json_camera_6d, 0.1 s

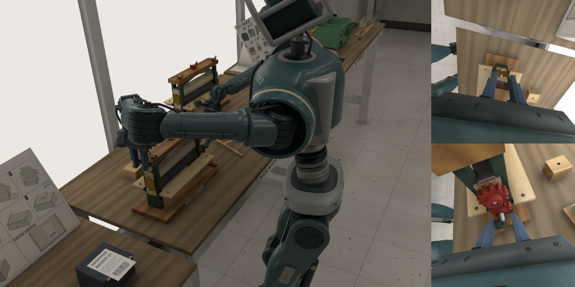R -55 0 1724, -31 94 -13, -84 -21 50, 37. L -234 68 1413, 6 86 51, -86 -22 46, 25. Base. Camera 986, -5 -86 -51
{"right": {"position": [-0.055, 0.000, 1.724], "rotation": [-0.448, -0.261, -0.855, -0.839, -0.208, 0.502], "gripper": 0.037}, "left": {"position": [-0.234, 0.068, 1.413], "rotation": [-0.503, 0.468, -0.727, -0.863, -0.218, 0.457], "gripper": 0.025}, "base": [0.000, 0.000, 0.000]}

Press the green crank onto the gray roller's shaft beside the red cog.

{"right": {"position": [-0.055, 0.002, 1.725], "rotation": [-0.474, -0.335, -0.815, -0.813, -0.190, 0.551], "gripper": 0.037}, "left": {"position": [-0.235, 0.068, 1.413], "rotation": [-0.503, 0.468, -0.727, -0.863, -0.218, 0.457], "gripper": 0.025}, "base": [0.000, 0.000, 0.000]}
